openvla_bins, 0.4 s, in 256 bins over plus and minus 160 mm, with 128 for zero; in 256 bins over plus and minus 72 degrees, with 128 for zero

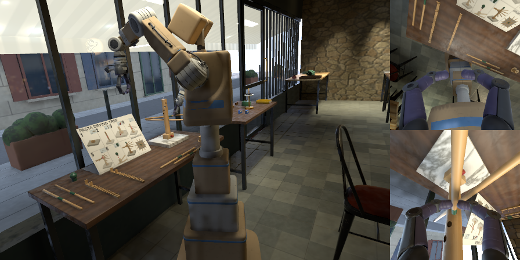R -164 -106 1797, -38 91 17, 19 26 -95, 6, tips 0 -12 130, 0 11 131. L -348 -179 1166, 9 96 27, 16 -29 95, 22, tips 0 20 130, 0 -19 130. Base. Camera 582, -8 -96 -28

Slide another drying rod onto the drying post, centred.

114 130 126 128 128 128 0 128 128 128 128 128 128 128 128 128 128 128 128 44 128 128 128 128 128 128 128 128 128
